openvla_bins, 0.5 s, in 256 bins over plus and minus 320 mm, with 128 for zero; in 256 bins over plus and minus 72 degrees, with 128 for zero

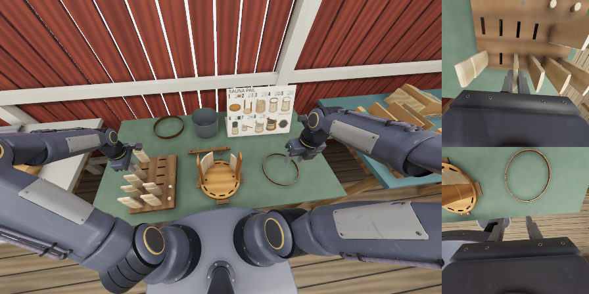R 290 53 587, 0 58 82, 99 -11 7, 45. L -413 97 695, 0 58 82, 13 81 -57, 9. Base. Camera 771, 0 -57 -82

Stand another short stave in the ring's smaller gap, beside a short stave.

128 128 128 128 128 128 104 149 111 119 128 111 103 0 128 128 128
